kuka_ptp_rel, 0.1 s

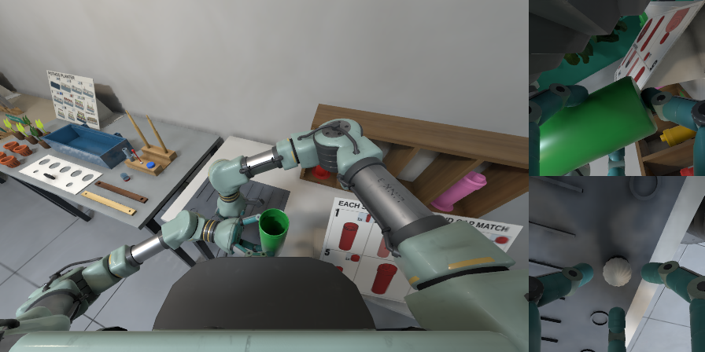R joints 87 -5 -111 89 110 -82 -28, 410 103 866, 0 0 -100, -83 55 0, 52, tips 0 -34 147, 30 17 147, -29 17 147. L joints 22 41 -53 119 139 -51 -68, 281 -16 978, -21 -98 0, -1 0 -100, 58, tips 0 33 146, 33 -20 146, -33 -20 146. Torso joints 411. Base. Head 0 48. Camera 104 2 1444, 67 0 -75, 0 -100 0

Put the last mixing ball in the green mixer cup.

R: PTP_REL {A1 -0.84, A2 -0.09, A3 -0.32, A4 -0.55, A5 -0.80, A6 0.36, A7 -0.27}
L: GRIP(42.7)
